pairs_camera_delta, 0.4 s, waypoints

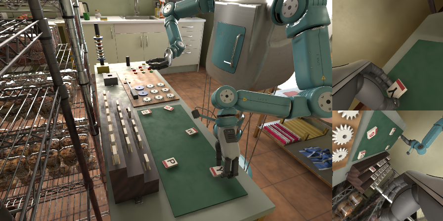R -79 -230 936, -93 23 -27, 36 57 -74, 35, tips 15 21 125, 21 71 125, 4 72 126. L 175 183 590, -3 86 52, -18 -51 84, 28, tips 15 -23 125, 21 -66 126, 4 -65 126. Base. Camera 501, 3 -85 -53

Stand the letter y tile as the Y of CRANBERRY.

R: position x=+0 y=+0 z=+0 grip=+1 thumb thumb_x=+0 thumb_y=+0 thumb_z=+0 index index_x=+0 index_y=+0 index_z=+0 middle middle_x=+0 middle_y=+0 middle_z=+0 | L: position x=-58 y=-89 z=+4 rotation rx=-7.8 ry=+20.1 rz=+10.8 grip=-14 thumb thumb_x=+0 thumb_y=-6 thumb_z=-1 index index_x=+0 index_y=+4 index_z=-1 middle middle_x=+0 middle_y=+2 middle_z=-1 | base forward=+0 left=+0 turn_left=+0.0
